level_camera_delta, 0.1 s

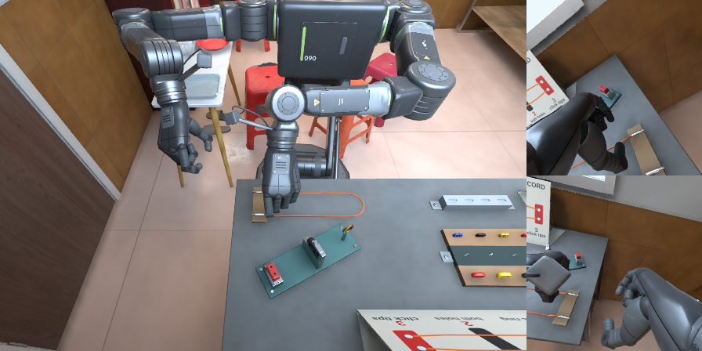R -139 459 387, 41 91 -9, -22 0 -97, 27, tips 16 15 110, 17 70 108, 6 43 74, -10 40 66, -21 39 60. L -1 529 319, -11 99 -5, -2 5 100, 25, tips 16 -15 110, 18 -66 108, 6 -44 74, -10 -40 66, -21 -39 60. Base. Camera 593, -2 80 60, 100 2 0

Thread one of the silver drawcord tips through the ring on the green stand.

R500500500500500500489t501510496i501495500m500500501r500500500l501500499 L497528498499500501490t501490496i500504499r500500500l500500500 B500500500
